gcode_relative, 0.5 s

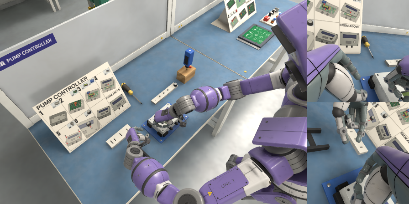R 492 145 77, -3 -2 -100, 90 43 -3, 0, tips 17 35 106, 19 54 108, 6 44 67, -10 41 60. L 539 237 106, -12 -70 -70, -99 17 0, 13, tips 15 -27 124, 15 -67 125, 6 -43 74, -10 -40 66. Base. Camera 214 596 1006, 35 -48 -80, -82 -57 -2

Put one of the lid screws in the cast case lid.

T1 G91 G1 X-2.7 Y2.6 Z-10.1
T1 M100 (thumb) -0.8 -0.9 0.7
T1 M100 (middle) 0.0 0.0 1.1
T2 G91 G1 X0.0 Y0.0 Z0.0 A0.0 B0.0 C0.0 S13.1
